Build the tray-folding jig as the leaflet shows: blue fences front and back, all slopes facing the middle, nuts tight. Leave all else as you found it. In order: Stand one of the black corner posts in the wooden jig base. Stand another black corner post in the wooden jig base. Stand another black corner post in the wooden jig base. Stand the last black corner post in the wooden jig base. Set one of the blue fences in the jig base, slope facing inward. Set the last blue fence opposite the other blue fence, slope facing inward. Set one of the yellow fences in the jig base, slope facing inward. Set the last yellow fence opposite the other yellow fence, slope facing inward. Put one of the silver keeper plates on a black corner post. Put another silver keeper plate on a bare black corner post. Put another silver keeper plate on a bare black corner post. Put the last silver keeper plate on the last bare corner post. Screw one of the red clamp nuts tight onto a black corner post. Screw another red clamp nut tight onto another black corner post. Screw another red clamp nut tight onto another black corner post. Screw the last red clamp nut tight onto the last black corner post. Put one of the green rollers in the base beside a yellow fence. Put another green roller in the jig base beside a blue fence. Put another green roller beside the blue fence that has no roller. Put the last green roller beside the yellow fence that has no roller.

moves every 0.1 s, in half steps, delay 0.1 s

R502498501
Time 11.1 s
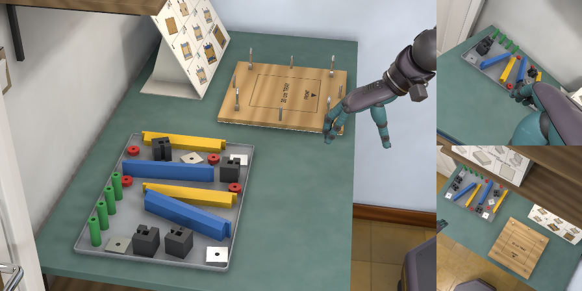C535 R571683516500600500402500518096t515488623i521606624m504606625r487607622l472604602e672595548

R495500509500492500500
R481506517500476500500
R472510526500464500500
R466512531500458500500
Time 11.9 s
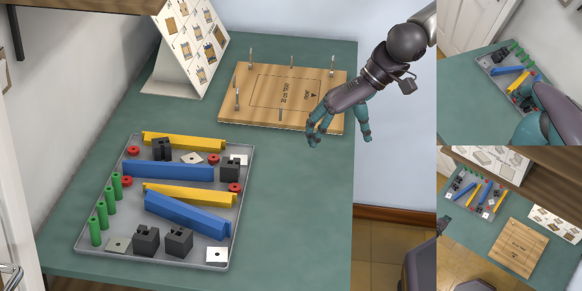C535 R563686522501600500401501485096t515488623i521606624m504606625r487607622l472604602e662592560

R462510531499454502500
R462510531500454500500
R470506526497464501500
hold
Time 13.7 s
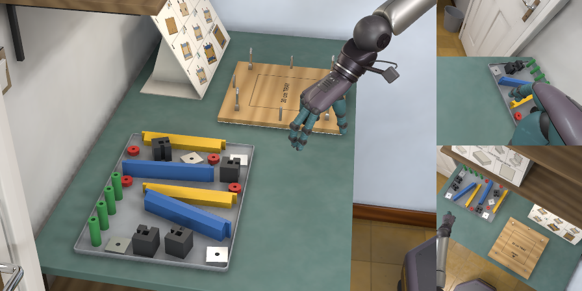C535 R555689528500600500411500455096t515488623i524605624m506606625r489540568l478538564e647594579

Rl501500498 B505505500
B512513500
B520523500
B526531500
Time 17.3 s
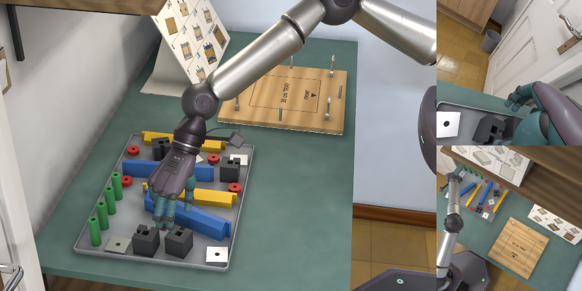C535 R479715492500600500450501413053t515513625i524582625m506582625r490540565l479539559e560626558

R495520509l500500501
hold
Rt500499500
hold
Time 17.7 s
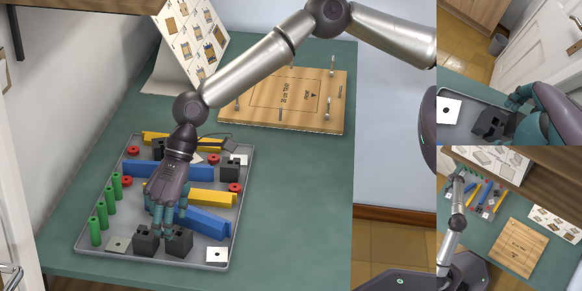C535 R477720494500600500457500410055t515512625i524582626m507583625r490540566l478539560e557633559

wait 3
R504494501
R506494502
hold
hold
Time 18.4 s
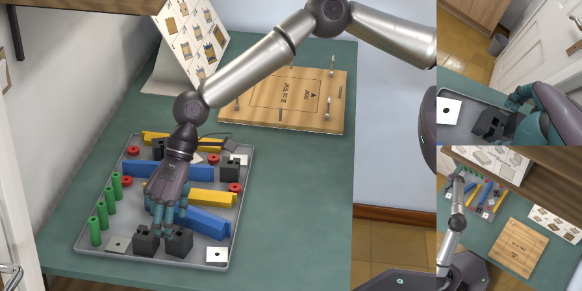C535 R477720494500600500457500410055t515512625i524582626m507583625r490540566l478539560e557633559

hold
R503502499498498499500
R501508498
R501522498
R502534501
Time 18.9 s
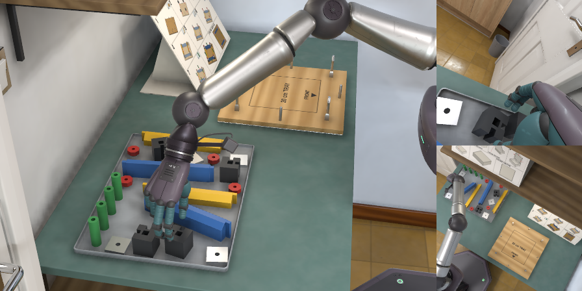C535 R477720494500600500458500409055t515512625i524582626m507583625r490540566l478539560e557633559

R502540501
R502536501500500500500
R504524501
hold
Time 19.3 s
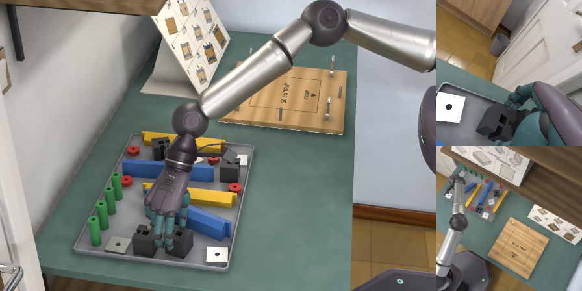C535 R477727494500600499458500409055t515512625i524582626m507583625r490540566l478539560e556637559

hold
hold
Rt500506500i500494500m500494500
Rt500512500i500488500m500488500
Ri500488500m500488500
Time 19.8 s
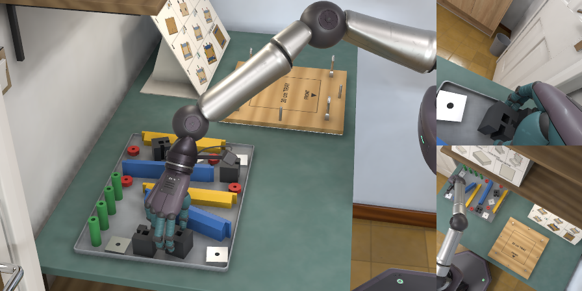C535 R477728494500600499458500409050t515514625i524579626m507580625r490540566l478539560e556638559

Rt500511500i500488500m500488500
Rt500505499i499497499m499498499l500500499
Rt501517496i499493498m499495497r500500497l501500497
Rt503529491i498489496m499491495
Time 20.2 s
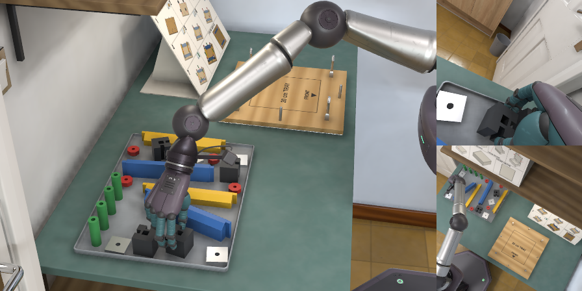C535 R477728494500600499458500409040t515517625i524572626m507573626r490540566l478539559e556638559

Rt503530491i499486496m500488495r500500497
R502492501t503530491i498483496m500485495r500500497l501500497
R502468501t503529492r500500497
R502438501m499485496r500500497
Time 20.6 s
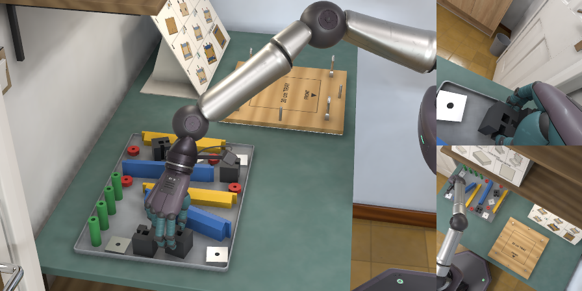C535 R477728494500600499458500409038t515520624i524573625m507573625r490540562l479539556e556638559

R503402503r500500497l500500498
R507380509
R520374528500498500500r500501497l500501498
R540386550
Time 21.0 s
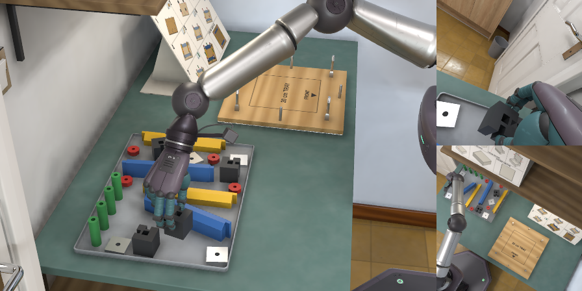C535 R478712494500600499458499409038t515520624i523573626m506573625r491540559l479539553e558630559

R560420576500496500500
R575454594500494500500r499501499l500501499
R586480606
R588492611501494498500
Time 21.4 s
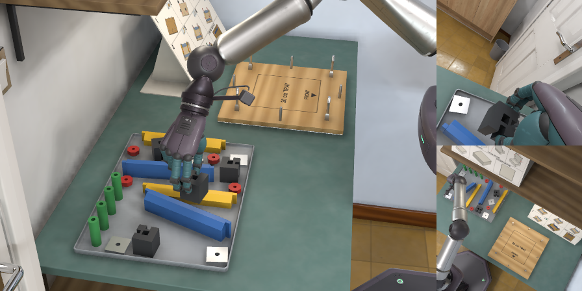C535 R487700507500600500460500408038t515520624i523573626m506573625r490541557l479541552e567616570

R590496612501494498500r500501499l500501499
R590498612501492498500
R590500614500492500500
R588500613
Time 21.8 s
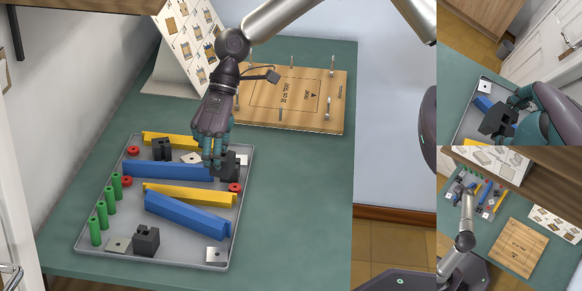C535 R500699523500600500463500407038t515520624i523573626m506573625r490542556l478542551e578608585

R588498611498494499500
R588498611501494498500
R590498612501494498500
R590500612501494498500
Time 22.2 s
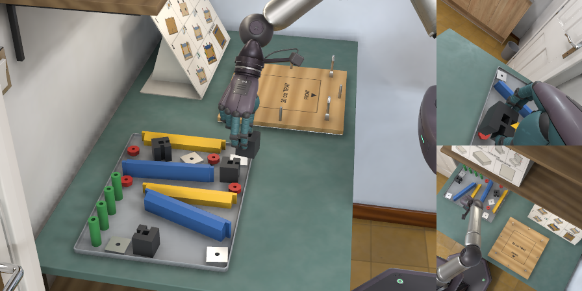C535 R517699545500600500467500406038t515520624i523573626m506573625r490542556l478542551e592603598

R590500612500494500500
R588500611500492500500
R588498611500492500500
R589498609
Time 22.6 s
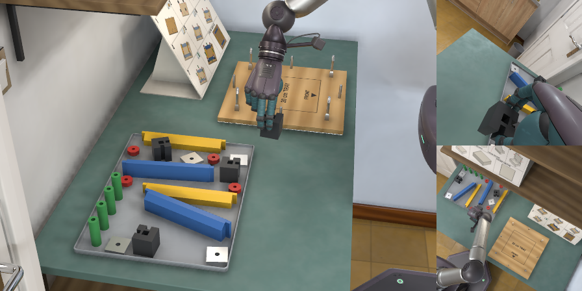C535 R531699564499600500470500404038t515520624i523573626m506573625r490542556l478542551e607601608

R589500609501494498500
R589498609501494498500
R588500611501492498500
R588498611
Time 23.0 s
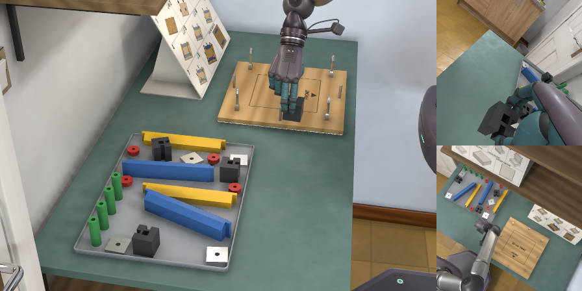C535 R546699583500600500474500403038t515520624i523573626m506573625r490542556l478542551e622600614

R588500611500494500500
R589500609500494500500
R587502609500494500500
R585506603501494498500
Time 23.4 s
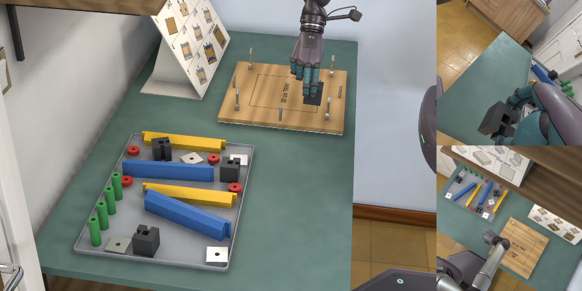C535 R561700602499600500477499403038t515520624i523573626m506573625r490542556l478542551e635600617

R570518586501494498500
R551528560
R529524533
R512514513
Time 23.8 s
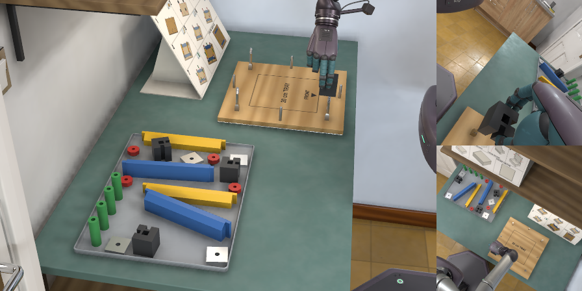C535 R572703616500600499480499402038t515520624i523573626m506573625r490542556l478542551e643603619

hold
hold
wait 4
R499498496
hold
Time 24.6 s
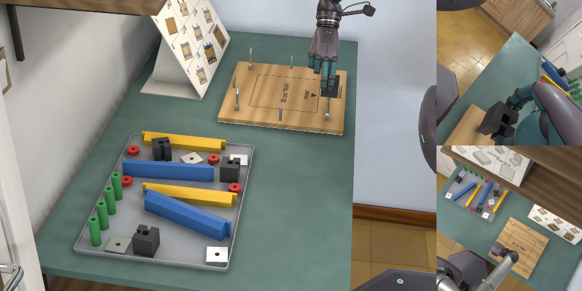C535 R573704617500600500480500402038t515520624i523573626m506573625r490542556l478542551e643604620

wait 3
R503500497t502529491r500501499
R504500495499498497500
R504504495
R501508496
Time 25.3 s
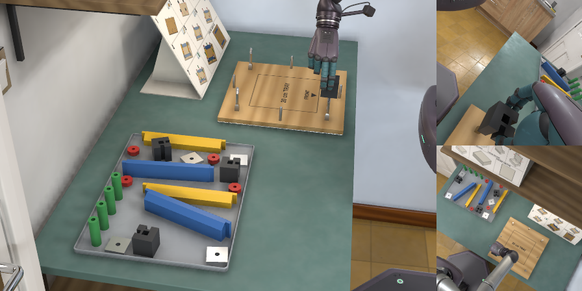C535 R573704616500600500481500402038t515520624i523573626m506573625r490543556l478542551e643604620

R501522498
R501538498
R503552499
R503558499
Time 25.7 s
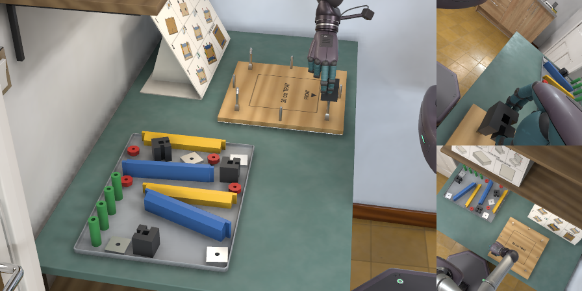C535 R573708616501600499481499402038t515520624i523573626m506573625r490543556l478542551e642606622

R503556499
R501550498
R501542498
R501538498
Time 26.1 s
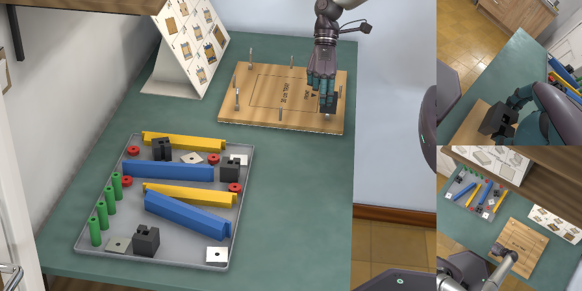C535 R573717616501600499481499402038t515520624i523573626m506573625r490543556l478542551e640611625

R501532498
R503528499
hold
R501508498
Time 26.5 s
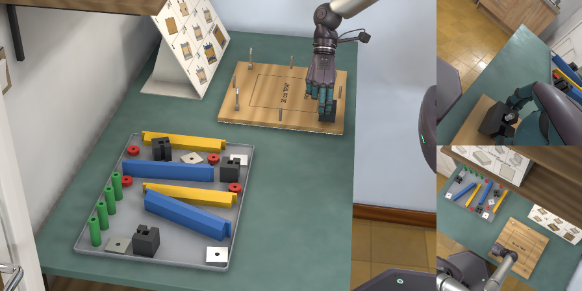C535 R573724616501600499481499402038t515520624i523573626m506573625r490543556l478542551e638615628

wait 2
Rt502522495i499488498m500489497
Rt500508499i500496499m500496499
Rt500499500i500501500m500501500
Rt500497500i500503500m500503500
Rt500495500i500505500m500505500
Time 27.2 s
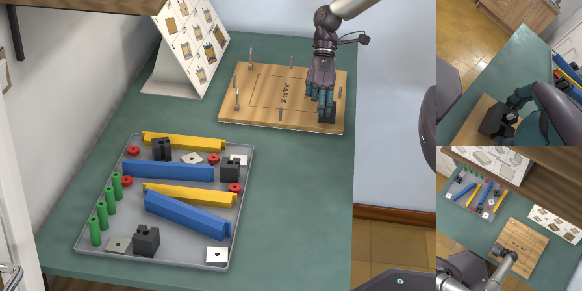C535 R573724616501600499481499402041t515518624i524574626m507574625r490543556l478542551e638616628

Rt500491500i500510500m500510500r500498504l500498504
Rt500493500i500507500m500507500r500499503l500499503
Rt500497500m500504500r500498507l501498506
Rr500499504l500499503
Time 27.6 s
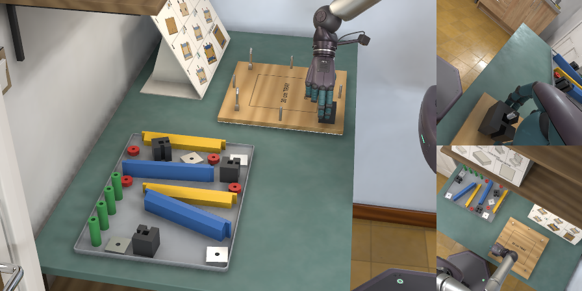C535 R573725616501600499481499402057t515511624i524582626m507582625r490541558l478540553e638616628

R503496499i500499500l500500503
R503492499r500500502l500500502
R503472499
R499448496r500500502
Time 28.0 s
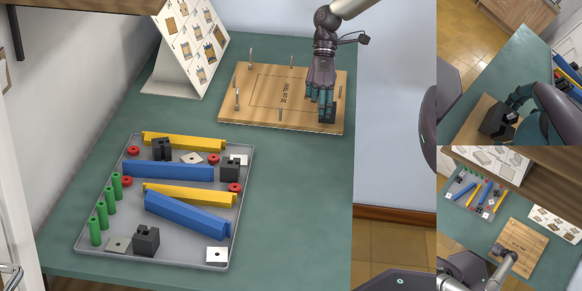C535 R573724616501600499481499402057t515511624i524582626m507583625r490540563l478540558e638616628

R493420491r500500502l500500501
R481408481
R455424459r500500502
R430454433l501500501
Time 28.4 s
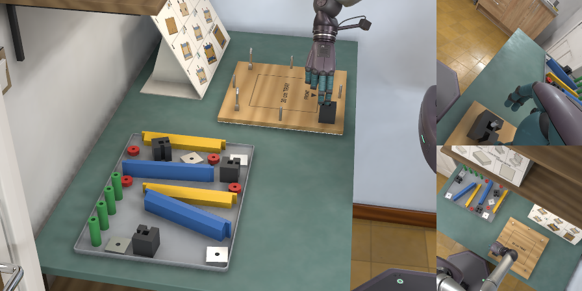C535 R571711615501600499481500402057t515511624i524582626m507583625r490540565l478540559e639609624

R410480418
R404492412
R402496411
R402498409499498502500
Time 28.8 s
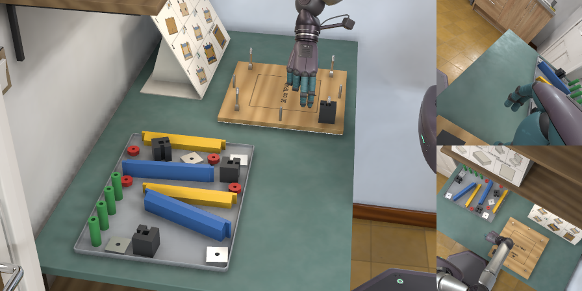C535 R556708601502600499481500402057t515511624i524582626m507583625r490540566l479539560e630606621

R402498409
R402500409
R404498412501500503500
R404498412
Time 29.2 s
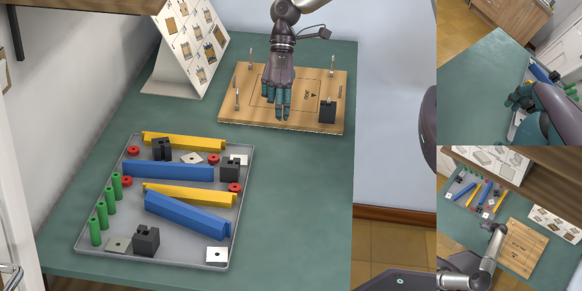C535 R539708586501600499482499402057t515511624i524582626m507583625r490540566l479540560e616609619

R404498412
R402498409
R402500409
R406504412499498502500
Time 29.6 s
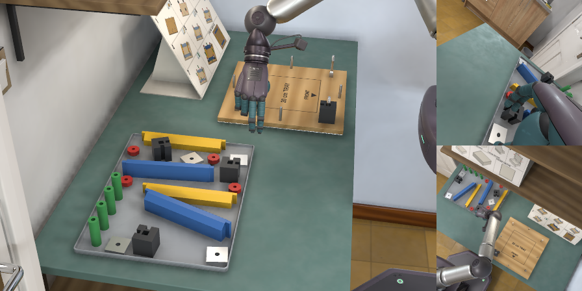C535 R524707573501600500482500402057t515511624i524582626m507583625r490540566l479540560e600612614

R412524419
R425546430
R447564450
R471566473
